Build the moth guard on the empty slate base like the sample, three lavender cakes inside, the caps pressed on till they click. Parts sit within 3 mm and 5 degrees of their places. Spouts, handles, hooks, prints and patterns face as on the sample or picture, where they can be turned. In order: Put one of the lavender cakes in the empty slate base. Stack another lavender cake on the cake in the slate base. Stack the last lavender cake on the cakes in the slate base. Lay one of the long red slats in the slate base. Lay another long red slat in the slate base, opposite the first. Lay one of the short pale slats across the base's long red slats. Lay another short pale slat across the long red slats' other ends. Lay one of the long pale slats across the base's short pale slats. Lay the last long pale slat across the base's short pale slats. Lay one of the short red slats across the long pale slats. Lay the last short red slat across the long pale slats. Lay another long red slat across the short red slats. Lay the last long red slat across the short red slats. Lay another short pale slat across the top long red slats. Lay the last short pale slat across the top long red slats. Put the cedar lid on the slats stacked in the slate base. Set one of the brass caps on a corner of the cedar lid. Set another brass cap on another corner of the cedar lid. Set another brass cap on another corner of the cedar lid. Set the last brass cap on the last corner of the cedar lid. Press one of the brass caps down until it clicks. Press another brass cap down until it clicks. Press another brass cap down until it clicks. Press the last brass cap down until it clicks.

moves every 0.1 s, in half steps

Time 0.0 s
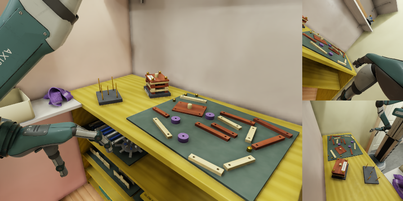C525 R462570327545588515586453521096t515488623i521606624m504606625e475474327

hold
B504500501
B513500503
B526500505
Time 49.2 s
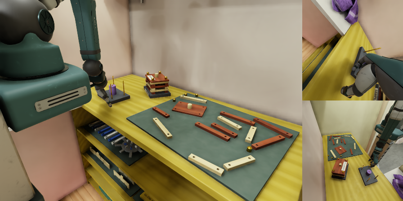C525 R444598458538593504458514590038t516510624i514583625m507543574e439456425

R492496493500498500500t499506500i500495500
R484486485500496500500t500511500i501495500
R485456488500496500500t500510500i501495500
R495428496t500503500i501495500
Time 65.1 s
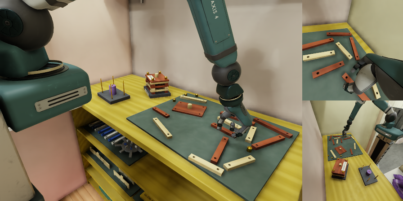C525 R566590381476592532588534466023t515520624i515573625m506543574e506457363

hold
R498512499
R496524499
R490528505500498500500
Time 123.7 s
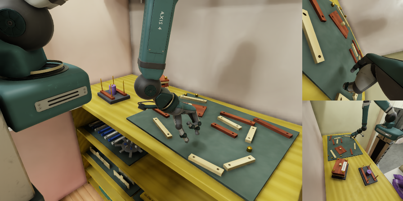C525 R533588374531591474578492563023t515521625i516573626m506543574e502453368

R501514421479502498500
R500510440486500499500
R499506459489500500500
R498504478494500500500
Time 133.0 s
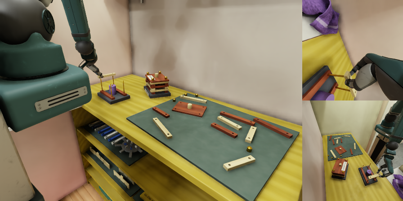C525 R427572495542583536436499577007t515531624i515561626m507545562e429446419

R500510500
R500512500
R500510500
hold
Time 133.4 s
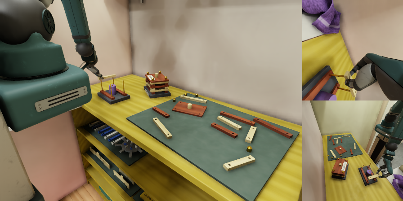C525 R427574495542584536436499577007t515531624i515561626m507545562e428448420

R500502500
hold
hold
hold
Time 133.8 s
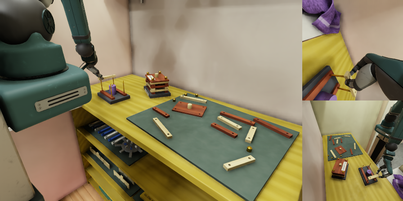C525 R427574495542584536436499577007t515531624i515561626m507545562e428448420

hold
R500506500500500500500
R500516500
R500530500
R500540500
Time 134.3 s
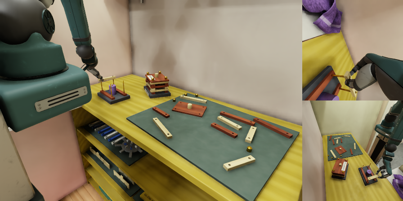C525 R427577495542584536436499577007t515531624i515561626m507545562e428451422

R500544500
R500544500
R500542500
R500540500
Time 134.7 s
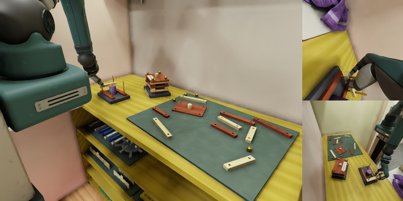C525 R427587495542584536436499577007t515531624i515561626m507545562e428458427

R500530500
R500518500
R501508498
R500504500
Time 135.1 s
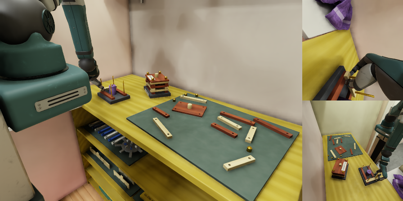C525 R427592495542584536436499577007t515531624i515561626m507545562e428462429

hold
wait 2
Rt501504499i501496499
Rt500499500i500499500
Rt500498500i500502500
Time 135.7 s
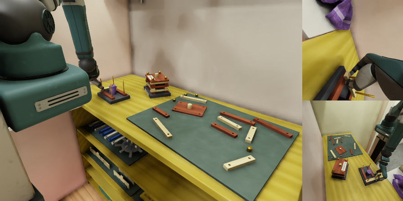C525 R427592495542584536436499577008t516530624i516561626m507545562e428462429

Rt500496500i500504500
Rt500492500i500510500m500500502
Ri500509500m500499507
Rt500496500i500506500m500499506
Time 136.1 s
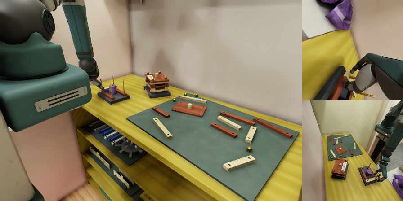C525 R427592495542584536436499577020t515523625i515571626m507544566e428462429

Rm500500506
Rm500500506
Ri500499500
R497500497m500500502
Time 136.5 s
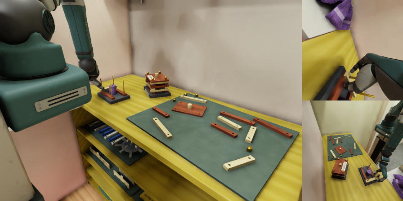C525 R427592495542583536436499577020t515523624i516571626m507544572e428462429

R492500493m499500503
R490492492499498502500
R492476493m500500502
R495454496
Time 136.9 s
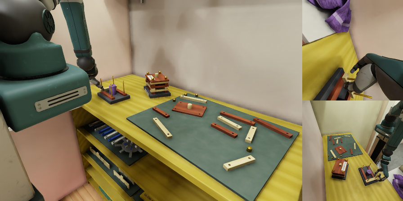C525 R425589494541584536435499576020t515523624i516571626m506544574e427460427

R499430497
R497416497
R494412493498498499500
R508426480498500499500
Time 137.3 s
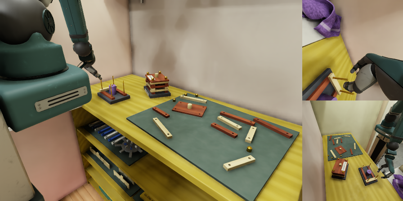C525 R424571493541584536435499576020t515523624i516571626m506544575e427447419

R538452457496506499500
R563480439494512500500t500498500i500503500
R573496430494516500500
R573504423494516500500
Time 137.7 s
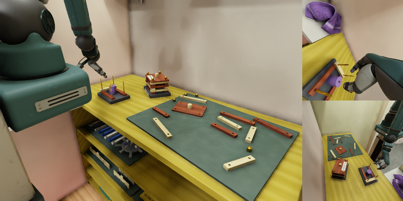C525 R437567479544585529442502581022t515521624i516573626m506544575e432438411

R573504419494516500500
R573506419492518499500
R576506422491520501500
R584508434491522501500
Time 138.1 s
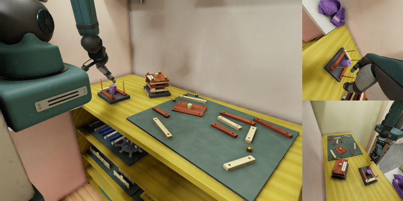C525 R452568463547586518453507588023t515521624i516574626m506544575e440434406

R595510449494526500500
R603514461493528502500
R607514469493528502500
R609514469493528502500
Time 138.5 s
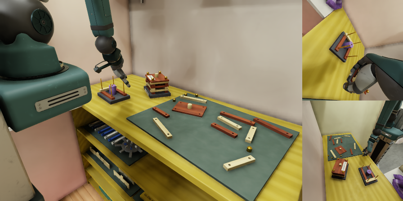C525 R473571455548587504471511595023t515521624i516574626m506544575e450435405

R608514465493528502500
R606514460493526502500
R602514454495526502500
R600512449495528502500
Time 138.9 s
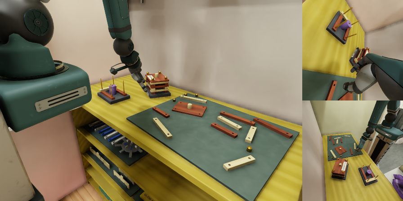C525 R494574446546588491491515598023t515521624i516574626m506544575e462437402

R597512444495526502500
R595514438495526502500
R593514433495526502500
R587512431495526502500
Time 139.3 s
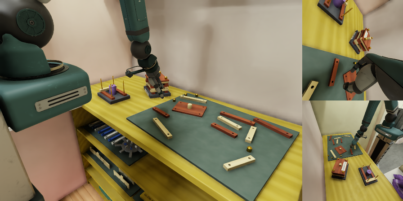C525 R511577435542589480508518598023t515521624i516574626m506544575e473439397

R583512425494526504500
R580514422497526503500
R575514418497526503500
R570512414496526505500
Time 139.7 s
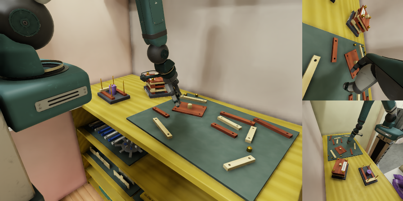C525 R529580417533589469528522593023t515521624i516574626m506544575e483442390

R565512410496526505500
R562512406497526503500
R558512402496526505500
R553512403496526505500
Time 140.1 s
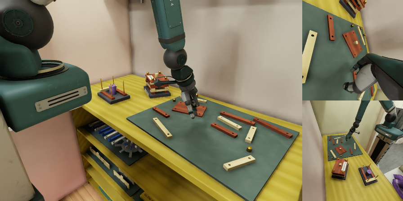C525 R542583398523589461544526586023t515521624i516574626m506544575e491444380

R547512400496524505500
R543512396498524506500
R537514394498526506500
R533512393499526504500
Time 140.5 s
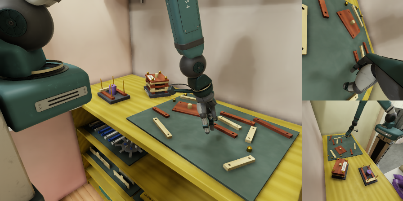C525 R551586377511589456559530576023t515521624i516574626m506544575e498447369

R527512392499524504500
R521512390498524506500
R516512393498524506500
R511510401499522504500
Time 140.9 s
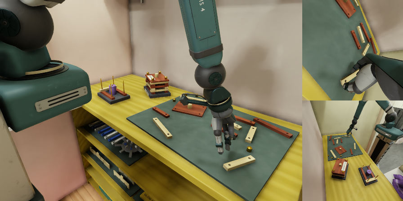C525 R555588357501589455569532565023t515521624i516574626m506544575e502450357

R505510416499518504500
R503506437499514504500
R502504458499510502500
R501502477
